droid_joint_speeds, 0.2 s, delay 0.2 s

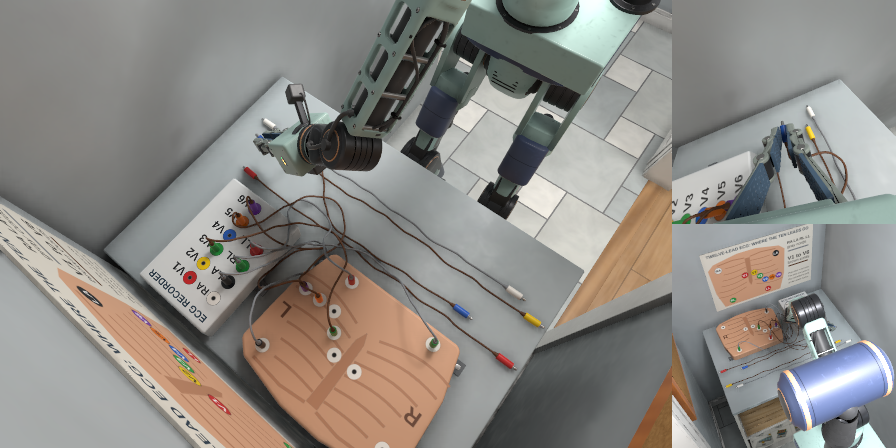R joints -1 46 -9 101 -60 50 -39, 524 -259 91, -3 -75 -66, -99 12 -9, 10. Torso joints 395. Base. Camera 800 171 828, -28 -28 -92, -61 79 -5

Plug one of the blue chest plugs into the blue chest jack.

[-0.08, 0.26, -0.04, -0.07, -0.12, 0.01, 0.12, 1.00, 0.000, 0.000, 0.000, 0.00]
